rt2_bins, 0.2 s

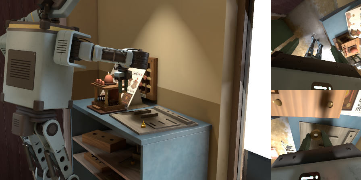R 394 -256 153, 0 1 -100, 100 -9 0, 37. L 335 293 420, 0 0 -100, 46 -89 0, 110. Base. Camera -1262 -1599 610, 78 59 -21, 60 -80 0

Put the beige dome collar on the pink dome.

0 133 149 160 128 128 128 254 128 128 128 128 128 128 0 128 128 128
